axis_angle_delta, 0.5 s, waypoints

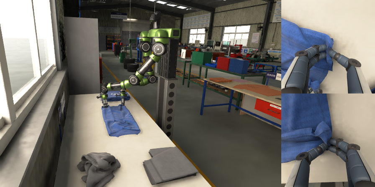R 340 -138 17, 2 10 -99, -20 -97 -11, 0, tips 0 -7 142, 12 9 144, -12 8 144. L 542 -141 18, -3 13 -99, 21 -97 -14, 1, tips 0 8 141, 12 -11 144, -12 -10 144. Base. Camera 763 1803 746, -30 -91 -28, -95 30 3

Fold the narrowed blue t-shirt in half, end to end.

right position: 0.1 0.4 0.0; gripper: 0.0; thumb: 0.0 2.2 -1.3; index: 0.0 -2.1 -1.0; middle: 0.0 -1.9 -0.9
left position: -0.1 0.3 -0.2; gripper: 0.0; thumb: 0.0 -2.1 -1.2; index: 0.0 2.0 -0.9; middle: 0.0 1.9 -0.9
base: 0.0 0.0 0.0
